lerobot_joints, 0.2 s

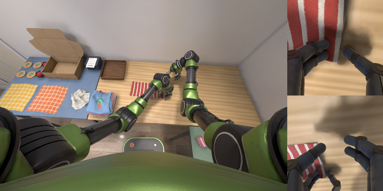R joints 10 30 71 41 -100 95, 646 -246 83, 0 0 -100, -12 -99 0, 31, tips 0 -25 145, 12 23 146, -12 24 147. L joints -38 27 66 32 -74 118, 508 -170 18, 0 6 -100, -10 -99 -6, 24, tips 0 22 145, 12 -19 146, -12 -19 146. Torso joints 643. Base. Head 0 63. Camera 97 -2 829, 45 0 -89, 0 -100 0
{"right_j1.pos": 9.5, "right_j2.pos": 29.9, "right_j3.pos": 71.2, "right_j4.pos": 40.5, "right_j5.pos": -100.1, "right_j6.pos": 95.2, "right_grip.pos": 25, "right_thumb_x.pos": 0.0, "right_thumb_y.pos": -25.0, "right_thumb_z.pos": 145.5, "right_index_x.pos": 11.5, "right_index_y.pos": 23.3, "right_index_z.pos": 146.2, "right_middle_x.pos": -11.5, "right_middle_y.pos": 23.8, "right_middle_z.pos": 146.9, "left_j1.pos": -37.6, "left_j2.pos": 26.7, "left_j3.pos": 66.1, "left_j4.pos": 31.9, "left_j5.pos": -74.3, "left_j6.pos": 117.9, "left_grip.pos": 19, "left_thumb_x.pos": 0.0, "left_thumb_y.pos": 21.7, "left_thumb_z.pos": 145.3, "left_index_x.pos": 11.5, "left_index_y.pos": -19.0, "left_index_z.pos": 146.4, "left_middle_x.pos": -11.5, "left_middle_y.pos": -19.4, "left_middle_z.pos": 146.4, "t1.pos": 643.1, "forward.pos": 0.0, "left.pos": 0.0, "turn_left.pos": 0.0, "pan.pos": 0.0, "tilt.pos": 63.0}

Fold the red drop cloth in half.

{"right_j1.pos": 9.5, "right_j2.pos": 29.9, "right_j3.pos": 71.3, "right_j4.pos": 40.5, "right_j5.pos": -100.1, "right_j6.pos": 95.2, "right_grip.pos": 25, "right_thumb_x.pos": 0.0, "right_thumb_y.pos": -25.1, "right_thumb_z.pos": 145.4, "right_index_x.pos": 11.5, "right_index_y.pos": 24.0, "right_index_z.pos": 146.7, "right_middle_x.pos": -11.5, "right_middle_y.pos": 23.9, "right_middle_z.pos": 147.1, "left_j1.pos": -37.3, "left_j2.pos": 26.4, "left_j3.pos": 66.4, "left_j4.pos": 31.5, "left_j5.pos": -74.7, "left_j6.pos": 117.8, "left_grip.pos": 12, "left_thumb_x.pos": 0.0, "left_thumb_y.pos": 16.7, "left_thumb_z.pos": 145.3, "left_index_x.pos": 11.5, "left_index_y.pos": -14.9, "left_index_z.pos": 146.4, "left_middle_x.pos": -11.5, "left_middle_y.pos": -15.4, "left_middle_z.pos": 146.4, "t1.pos": 642.8, "forward.pos": 0.0, "left.pos": 0.0, "turn_left.pos": 0.0, "pan.pos": 0.1, "tilt.pos": 63.0}
